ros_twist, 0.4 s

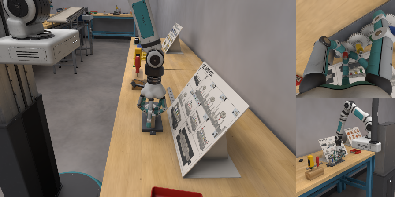R 520 -13 914, 0 1 -100, 99 14 0, 16, tips 0 -16 132, 94 -31 143, 9 13 132, -10 13 132, -94 -30 143. Base. Camera 481 -791 1372, 2 90 -44, 100 -1 3

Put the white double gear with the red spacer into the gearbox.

twist: {linear: {x: 0.000, y: 0.000, z: 0.000}, angular: {x: 0.00, y: 0.00, z: 0.00}}
gripper: {position: 0.018}
thumb: {thumb_x: 0.000, thumb_y: -0.010, thumb_z: 0.004}
index: {index_x: 0.000, index_y: 0.000, index_z: 0.000}
middle: {middle_x: 0.006, middle_y: 0.008, middle_z: 0.005}
ring: {ring_x: -0.007, ring_y: 0.008, ring_z: 0.005}
little: {little_x: 0.000, little_y: 0.000, little_z: 0.000}
cmd_vel: {linear: {x: 0.000, y: 0.000}, angular: {z: 0.000}}
